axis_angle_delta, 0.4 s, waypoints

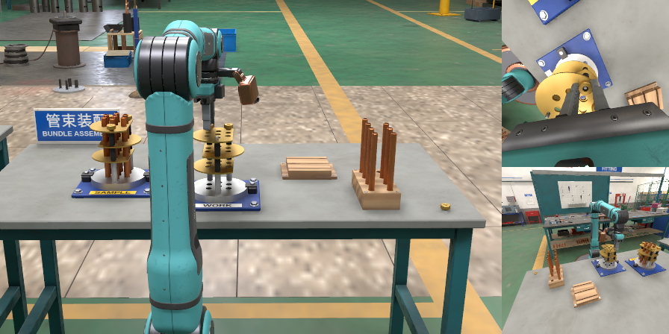R 559 -220 199, -1 -1 -100, 83 -56 0, 23. Base. Camera -1176 277 680, 89 -32 -32, -34 -94 0

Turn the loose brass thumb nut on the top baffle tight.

position: 0.0 0.0 0.0; rotation: 0.01 0.01 -1.00 5.8; gripper: 0.0
base: 0.0 0.0 0.0
